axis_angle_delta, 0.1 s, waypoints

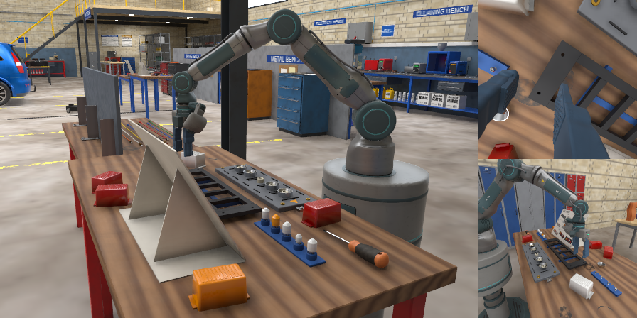R 513 -404 956, -1 0 -100, -19 98 0, 52. Base. Camera 1073 883 1301, -50 -83 -25, -86 51 1

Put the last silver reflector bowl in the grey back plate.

position: 8.9 -3.7 -0.6; rotation: 0.38 -0.90 0.23 0.5; gripper: 5.2
base: 0.0 0.0 0.0
